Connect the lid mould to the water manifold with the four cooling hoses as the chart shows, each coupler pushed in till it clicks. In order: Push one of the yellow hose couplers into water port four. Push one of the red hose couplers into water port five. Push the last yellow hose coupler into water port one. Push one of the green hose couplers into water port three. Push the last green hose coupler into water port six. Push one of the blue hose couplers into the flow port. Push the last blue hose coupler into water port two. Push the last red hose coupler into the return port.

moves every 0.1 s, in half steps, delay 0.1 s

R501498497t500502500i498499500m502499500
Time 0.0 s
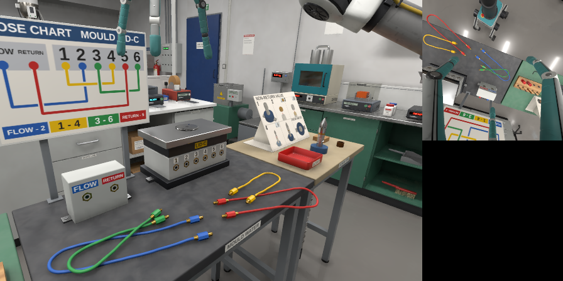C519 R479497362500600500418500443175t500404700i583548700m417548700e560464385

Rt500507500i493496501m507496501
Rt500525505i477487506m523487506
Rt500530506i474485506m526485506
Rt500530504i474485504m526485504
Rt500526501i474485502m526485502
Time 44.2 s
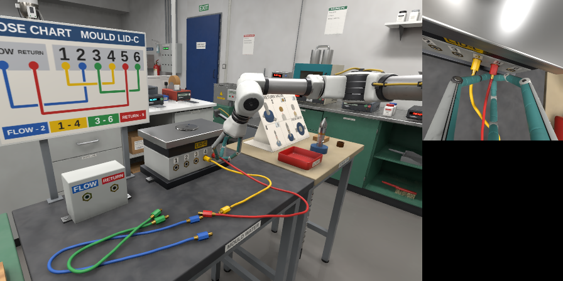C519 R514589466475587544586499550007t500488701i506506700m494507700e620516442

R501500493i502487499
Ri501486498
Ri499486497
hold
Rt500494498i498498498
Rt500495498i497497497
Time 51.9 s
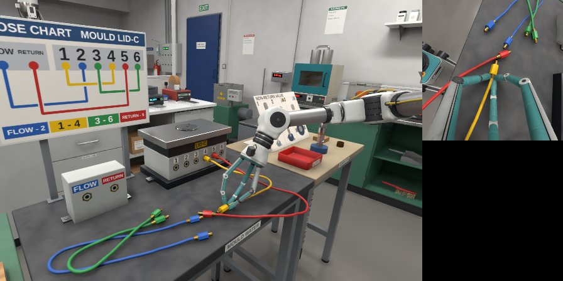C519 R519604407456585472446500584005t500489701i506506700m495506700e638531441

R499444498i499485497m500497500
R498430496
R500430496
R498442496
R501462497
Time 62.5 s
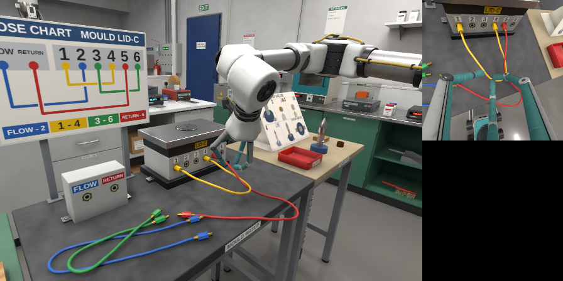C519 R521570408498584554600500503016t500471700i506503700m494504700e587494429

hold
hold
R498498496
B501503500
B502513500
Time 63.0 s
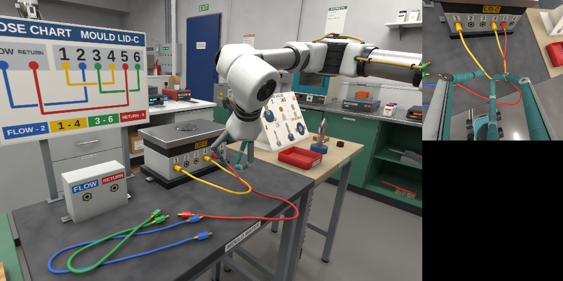C519 R521570408499585553600500503016t500471700i506503700m494504700e587494429

B504527500
B506541500
B508553500
B509560500
B510563500
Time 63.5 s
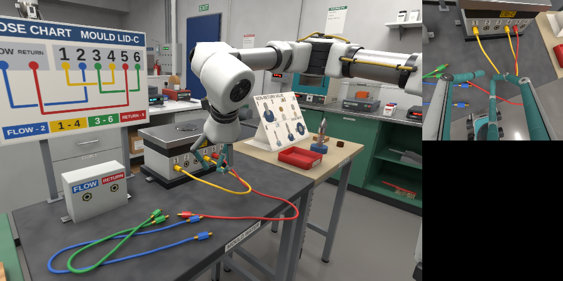C519 R508570402498585553600500503016t500471700i506503700m494504700e571494421

B510562500
B509557500
B508549500
B506539500
B504526500
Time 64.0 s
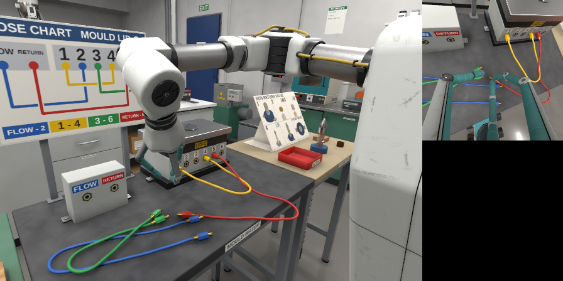C519 R476570386499584554600499503016t500471700i506503700m494504700e544494408

B502512500
hold
hold
hold
hold
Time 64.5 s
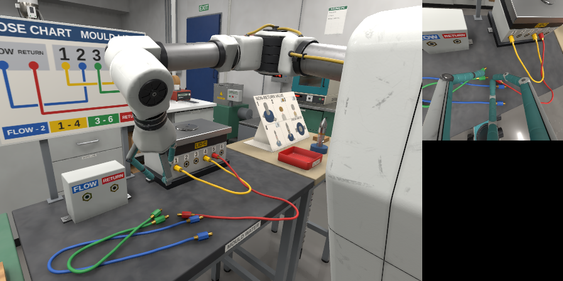C519 R474570385499585553600500503016t500471700i506503700m494504700e540494406

hold
hold
hold
hold
hold
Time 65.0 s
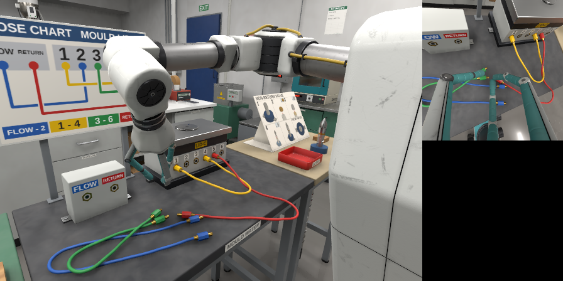C519 R473570385499585553600500503016t500471700i506503700m494504700e538494405

R497502497500506500500e493494494
R493508499500514500500e485490491
R483516501500526500500e470488480
R477524503500536500500e459488469
R470532506500550500500e446488458
R466542507500558500500e439496452
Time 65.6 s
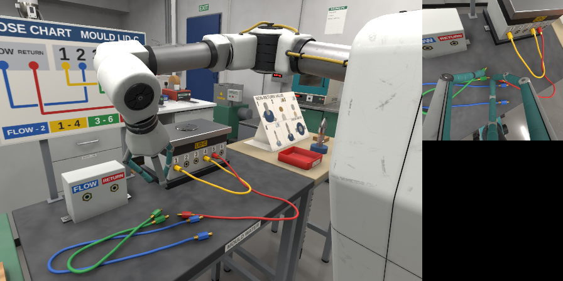C519 R472572385504585553600500493016t500471700i506503700m494504700e534492402

R465548510500558500500e442516455
R469554509501552502500e452534463
R478562505501540502500
R484562504501528502500
R492560501
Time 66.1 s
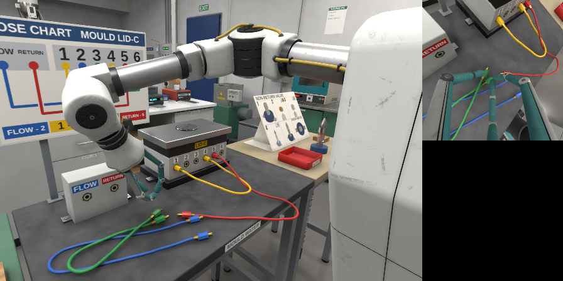C519 R467582387524585547589499455016t500471700i506503700m494504700e523495393

R496552500501506502500
R499538498
R499526498
R501514497500500500500
hold
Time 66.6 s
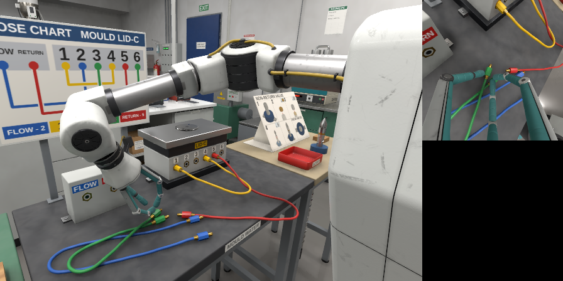C519 R466594387528585545585500447016t500471700i506503700m494504700e521503391

hold
hold
R503498503495506504500
R506498510489512509500
R514496523480522515500
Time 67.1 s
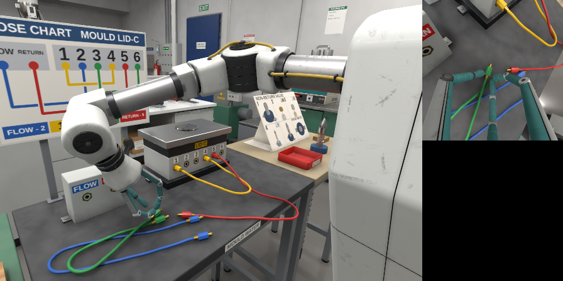C519 R466595387528586543584500446016t500471700i506503700m494504700e521503392

R519496531475528519500
R522496537473532524500
R524498538472534527500
R523500536474532526500
R524502531476530525500
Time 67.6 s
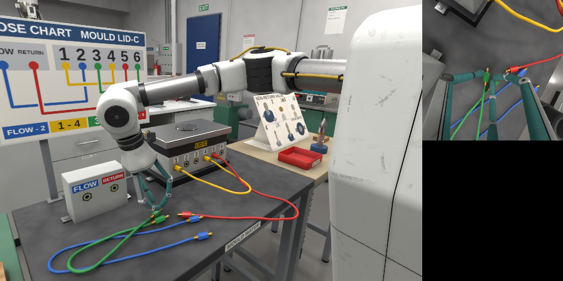C519 R469596393521595521570501429016t500471700i506503700m494504700e534505403

R515512522483522518500
R508520510490514513500
R503528501
R499528498
R499526498
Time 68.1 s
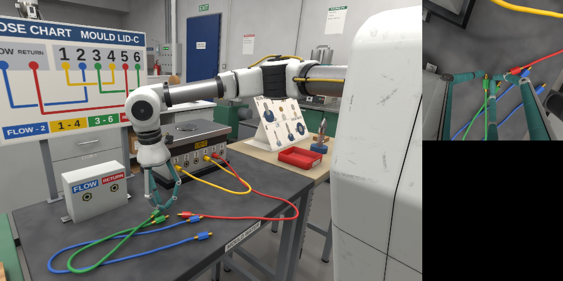C519 R471600396512599510561500421016t500471700i506503700m494504700e547509411

R497520499500498500500
R489512505500494500500
R482504508500490500500
R473500513500486500500
R467498516500482500500
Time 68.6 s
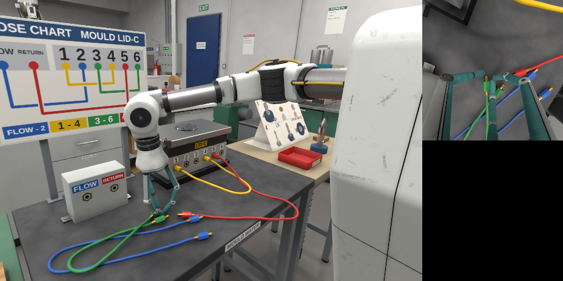C519 R469603397512599510564500423016t500471700i506503700m494504700e546512410

R466498516500482500500
R466498516502482499500
R473492513503486501500
R481484506503490501500
R490470498504492498500
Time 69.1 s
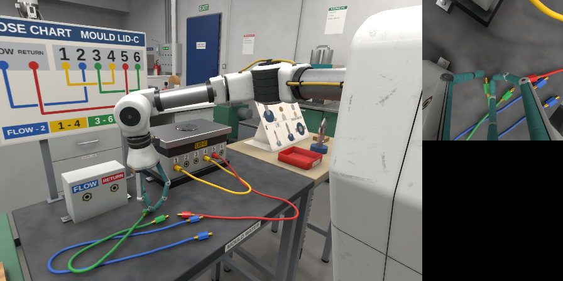C519 R463603401511599511573500431016t500471700i506503700m494504700e541512407

R494464492507490495500
R493468479512482488500
R491478467519474483500
R490486459527466480500
R488490455531464481500
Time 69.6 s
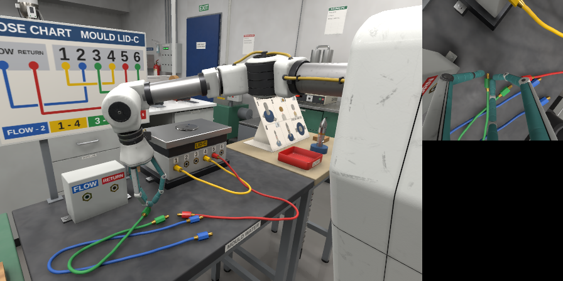C519 R462598400514597518579500439016t500471700i506503700m494504700e536508405

R491492456533464480500
R491492456532464483500
R494494464527470487500
R495494472522476491500
R498496484513486495500
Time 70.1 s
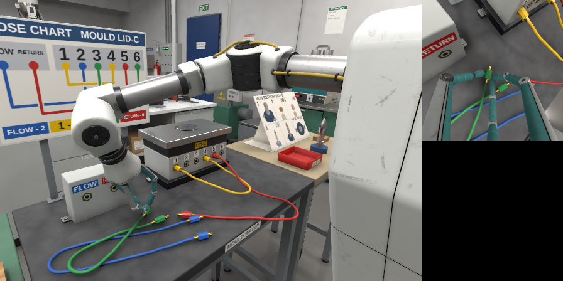C519 R460596392518587546593500463016t500471700i506503700m494504700e524503395

hold
R500498496502498499500
hold
hold
R500504494500498500500
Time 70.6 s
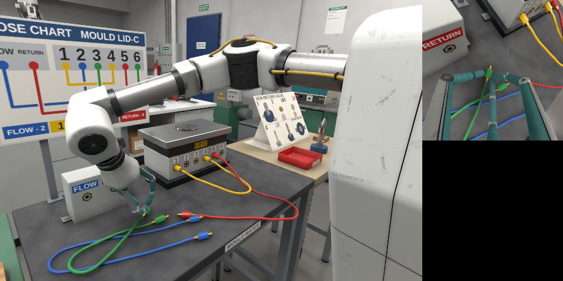C519 R460595391517585550594500467016t500471700i506503700m494504700e521501392

R501512491
R504524488502496499500
R504530488502494499500
R502532490
R502530495
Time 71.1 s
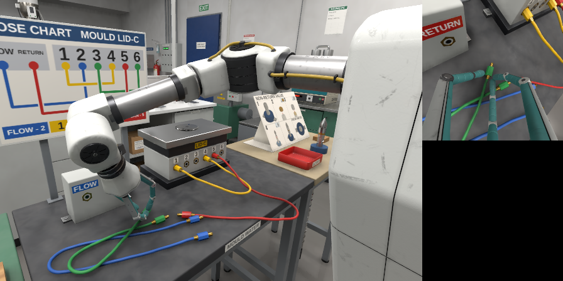C519 R460599390516585551595500470016t500471700i506503700m494504700e521503392

R501524497
R499518498
hold
hold
hold
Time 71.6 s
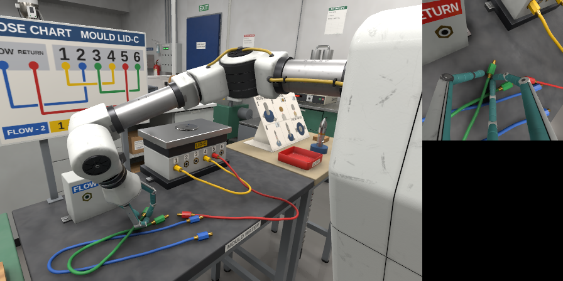C519 R460604390516584551596500470016t500471700i506503700m494504700e520506391

hold
Rt500510500
Rt500507502
Rt500507502
Rt500509500
Rt500512499
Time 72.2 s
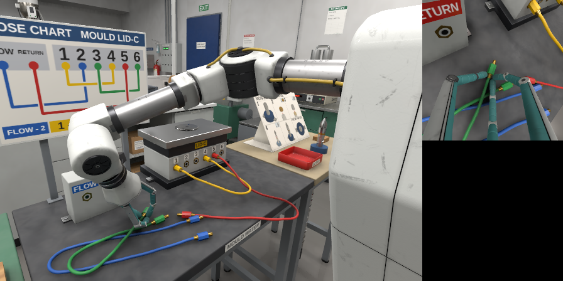C519 R460604390516585551596500470011t500479701i506503700m494504700e520506391

Rt500513498
Rt500514497i498496499
Rt500517495i498492497
R501500497t500517494i497487496
Rt500517494i496484495
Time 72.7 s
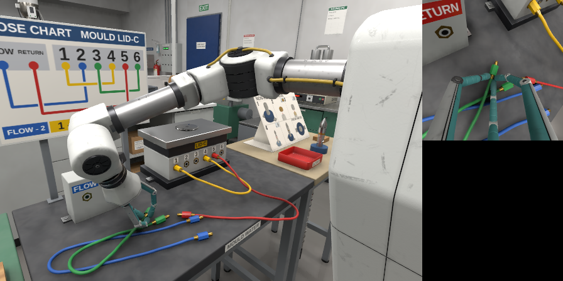C519 R460604390516585551596500470008t500488702i506508701m494506700e520506391

Rt500517493i493482494
hold
hold
R499492498
R499486498
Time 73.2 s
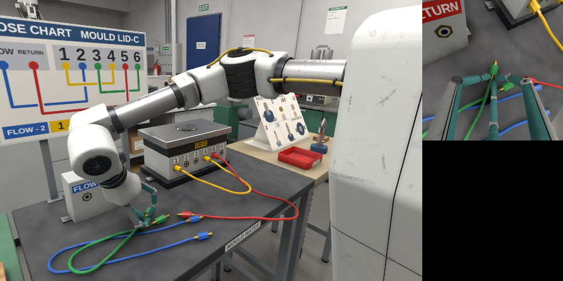C519 R460604390516585551596500470008t500489701i507508700m494507700e520506391

R499470498
R501454497
R501438497
R501430497
R499436498
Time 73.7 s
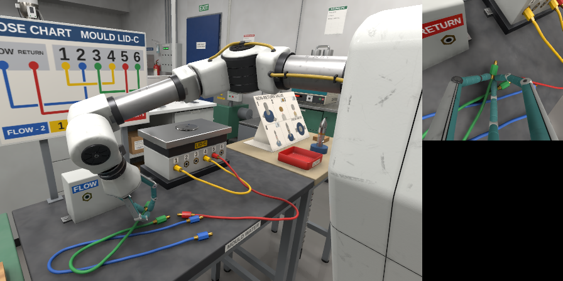C519 R460598390516585551596500470008t500489701i507508700m494507700e521502392

R499450498
R501470497
hold
hold
hold
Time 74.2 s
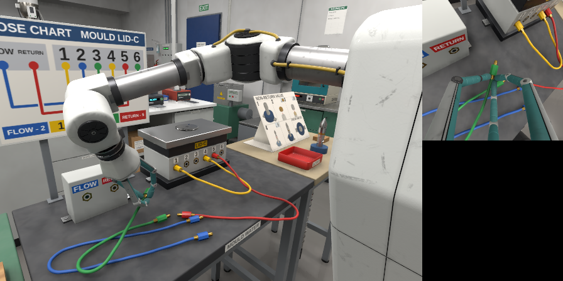C519 R460588390516585551596500470008t500489701i507508700m494508700e522497393

hold
R504496500500496500500
R510496502500490500500
R521492509500478500500
R531490513500468500500
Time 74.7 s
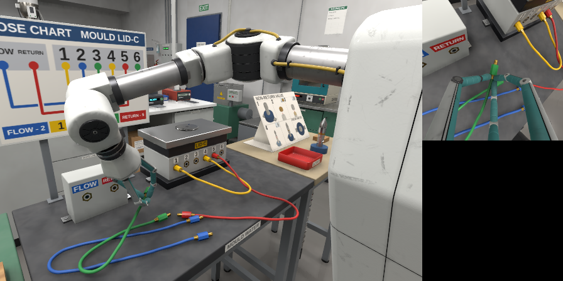C519 R460588390515585551596500471006t500490700i505506699m494508700e523496393

R546486522500458500500
R556484526500448500500
R564482534499442498500
R570480538499438498500
R570480545497440499500
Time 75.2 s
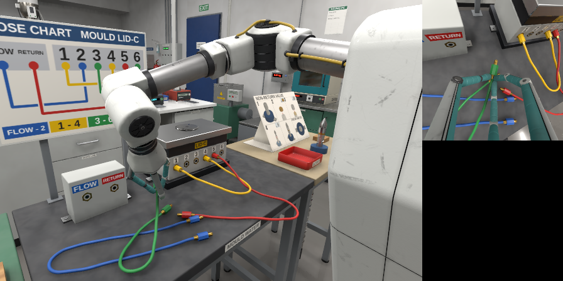C519 R469586395498584553600500504006t500490700i505506699m494508701e537490404

R572482553498444501500
R574484565499448498500e652474550
R574484573499454498500e657478539
R575486582499460498500e659488529
R573490589499466498500e660496521
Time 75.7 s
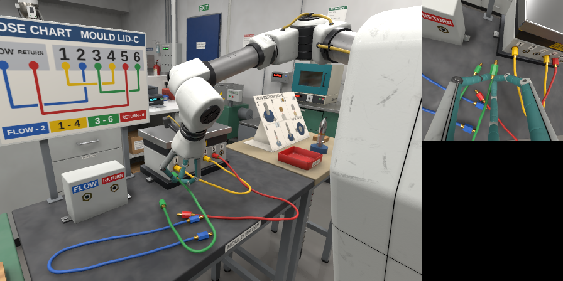C519 R483582408477585548590500543006t500490700i505506699m494508701e567483416

R572498591497476499500e650504512
R570504592497486497500
R563512591496498495500
R556516587495506493500
R541522578495510493500
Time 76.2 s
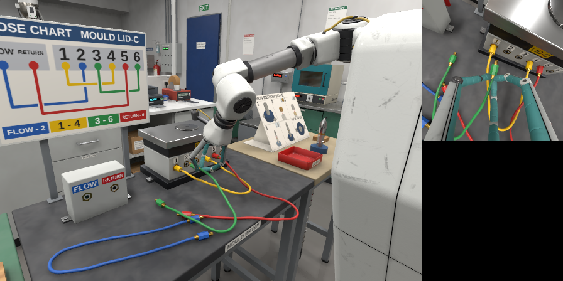C519 R497583427471586542582499558006t500490700i505506699m494508701e596483419

R527522567495514493500
R515520552496512495500
R505514539498510496500
R497510525
R495504513e492502501
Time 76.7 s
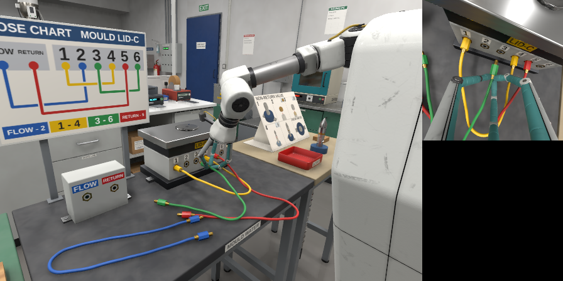C519 R504587441478589540586498552006t500490700i505506699m494508701e601487419

R493500505e498500501
Re500498500
hold
hold
hold
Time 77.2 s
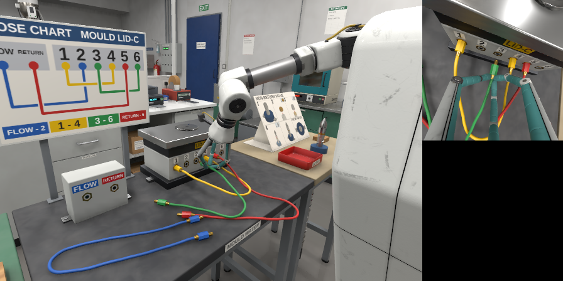C519 R503589444479589541586498550006t500490700i505506699m494508701e599487419

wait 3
R498496496
hold
hold
R496498500497500499500
R493498503
R489500509497502497500
R486500512497502497500
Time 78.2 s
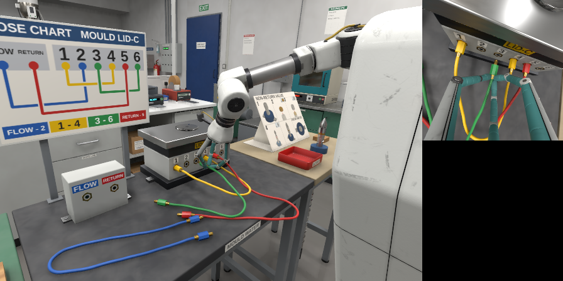C519 R502589444479589540586498550006t500490700i505506699m494508701e598487419

R486500512
R488500512
R489498509
R489498509
R490496506
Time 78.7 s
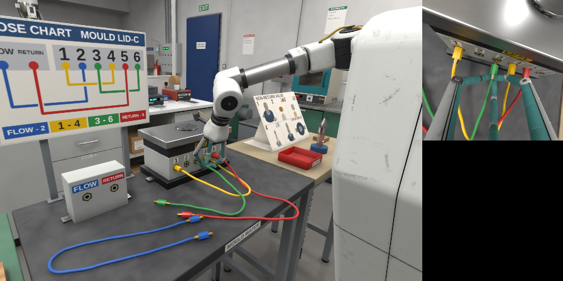C519 R500589447481590539587497549006t500490700i505506699m494508701e595488420

R492496506
Rt500507499i501495501
Rt500510498i502492501
Rt500511498i504488501
Rt500514496i503487500
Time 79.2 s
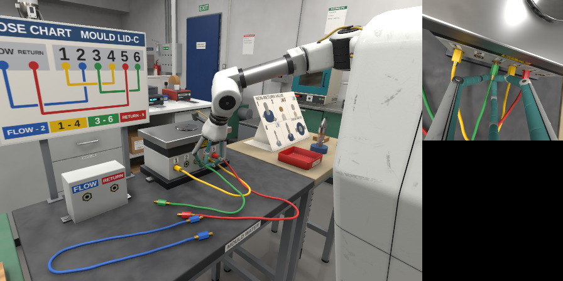C519 R499589448481590539587497549007t500490701i504507700m493508701e594488420

R496498502t500516495i502487500
Rt500517493i501486498
R494498502503500503500
R493498505507500506500
R490498508510500509500
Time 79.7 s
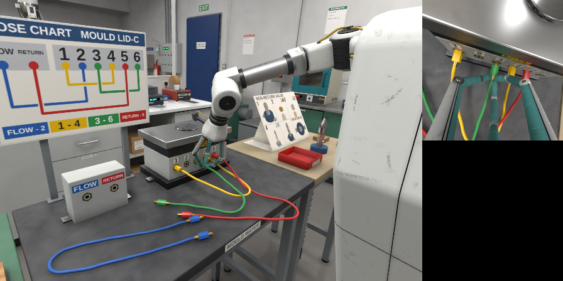C519 R499589448480590539587498549007t500491700i504508700m493509701e594489420

R488496514
R485494517
R483492522t500503499i502493499
R478490526t500504499i503489498
R477490529i503487497
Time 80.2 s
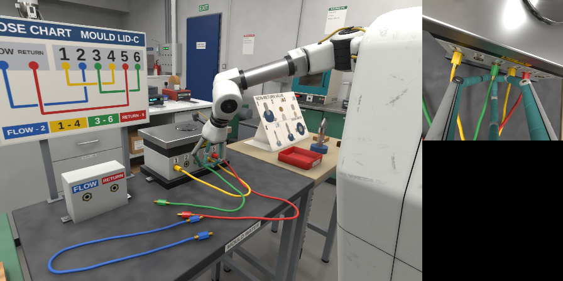C519 R497589449478588541587498550007t500490700i503508700m493509701e594489420

R479490528i503488498
Ri503487499
R486494519t500505499i502487500
R489496515
R493498509
